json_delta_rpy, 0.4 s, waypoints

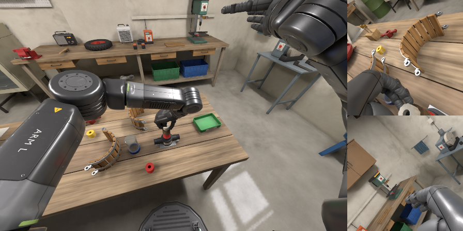R 512 -222 566, 87 49 -10, 49 -87 3, 96, tips 15 -12 123, 21 106 124, 4 106 125, -13 107 122, -28 104 102. L 464 -1 144, 0 0 -100, -38 -92 0, 28, tips 15 -24 124, 24 -67 126, 6 -68 126, -10 -43 56, -22 -42 51. Base. Head -4 42. Camera 103 -9 586, 70 -6 -71, -8 -100 0

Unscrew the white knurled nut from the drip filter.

{"right": {"position": {"x": -0.3, "y": 0.3, "z": 0.3}, "rotation": {"roll": -0.1, "pitch": 0.0, "yaw": 0.0}}, "left": {"position": {"x": 0.7, "y": 0.6, "z": -0.5}, "rotation": {"roll": -0.3, "pitch": 0.0, "yaw": -51.9}, "grip": 0.36, "thumb": {"thumb_x": 0.0, "thumb_y": 2.6, "thumb_z": 0.0}, "index": {"index_x": -0.8, "index_y": -4.6, "index_z": -0.1}, "middle": {"middle_x": 0.0, "middle_y": -4.9, "middle_z": 0.0}, "ring": {"ring_x": 0.0, "ring_y": 1.6, "ring_z": 5.2}, "little": {"little_x": 0.5, "little_y": 2.1, "little_z": 3.6}}, "base": {"forward": -0.1, "left": 0.0, "turn_left": 0.0}}
